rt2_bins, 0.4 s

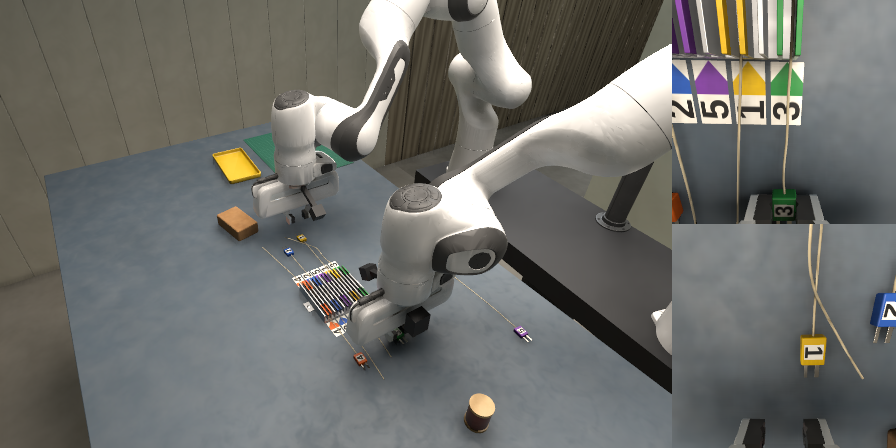R 690 -242 30, 0 0 -100, 100 8 0, 26. L 663 136 18, 0 0 -100, -100 -9 0, 15. Camera 997 544 642, -37 -71 -60, -89 46 0

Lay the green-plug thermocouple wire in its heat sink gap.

0 128 128 128 128 128 128 172 128 128 128 128 128 128 153
